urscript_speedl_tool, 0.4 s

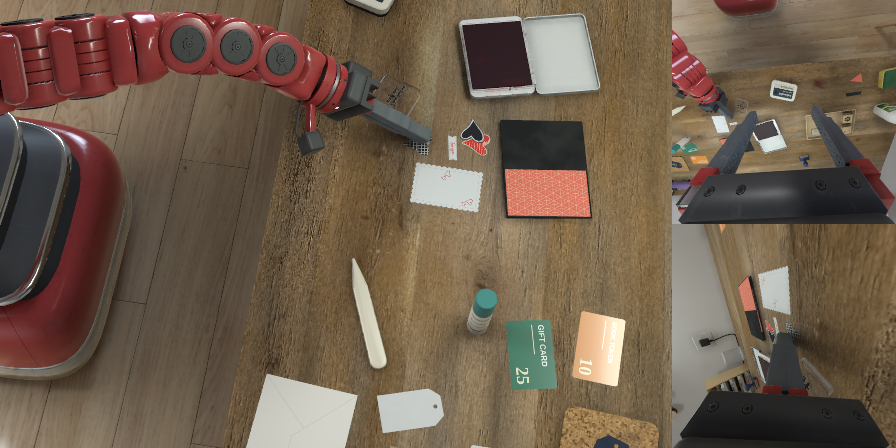R 113 1271 703, 81 57 -13, -53 81 26, 0. L 31 986 959, 0 100 0, 15 0 99, 80. Camera 2037, 0 91 41, 100 0 0

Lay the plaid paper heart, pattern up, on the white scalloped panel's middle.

speedl(in_tool([0.000, 0.008, -0.004, 0.00, 0.00, 0.00]), a=5) # right
rq_move(254) # right
speedl(in_tool([-0.001, 0.000, 0.000, 0.00, 0.00, 0.00]), a=5) # left
rq_move(0) # left
